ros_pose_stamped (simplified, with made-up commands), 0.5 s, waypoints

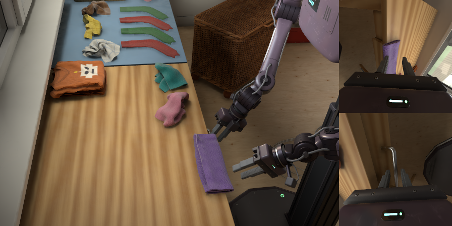R 299 -170 708, 49 0 -87, -87 0 -49, 29. L 305 121 841, 74 -21 -63, 65 0 76, 38. Base. Camera 645 842 1717, -12 -75 -65, -99 13 3
right_pose: {position: {x: 0.2989, y: -0.1705, z: 0.7076}, orientation: {x: -0.684, y: 0.683, z: -0.182, w: 0.179}}
right_gripper: {position: 0.0293}
left_pose: {position: {x: 0.3049, y: 0.1212, z: 0.8409}, orientation: {x: 0.669, y: 0.608, z: 0.227, w: 0.363}}
left_gripper: {position: 0.0380}
base: {forward: 0.0000, left: 0.0000, turn_left: 0.000}

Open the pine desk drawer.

right_pose: {position: {x: 0.3147, y: -0.1705, z: 0.6806}, orientation: {x: -0.683, y: 0.683, z: -0.182, w: 0.182}}
right_gripper: {position: 0.0263}
left_pose: {position: {x: 0.3049, y: 0.1212, z: 0.8408}, orientation: {x: 0.669, y: 0.608, z: 0.227, w: 0.363}}
base: {forward: -0.0001, left: -0.0002, turn_left: -0.001}
